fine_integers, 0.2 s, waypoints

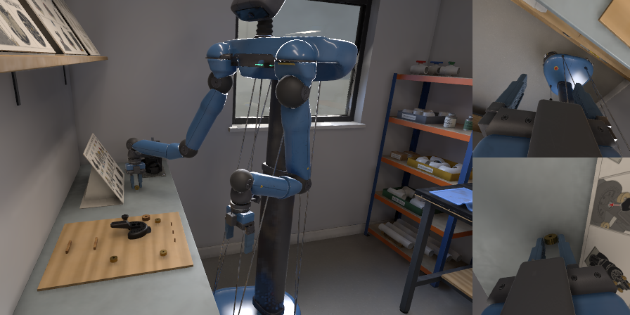R 355 -591 881, 2 8 -100, 99 -16 0, 29. L 300 234 954, 0 0 -100, 0 -100 0, 94. Base. Camera 880 945 1541, -59 -75 -30, -80 60 4
35513,-59143,88140,-23502,-20099,-975,2947,29960,23432,95404,-31400,-49,-34,9400,0,0,0

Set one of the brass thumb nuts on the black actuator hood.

35553,-58963,88211,-24278,-20771,901,2947,30005,23383,95409,-31417,0,4,9400,-16,-25,0
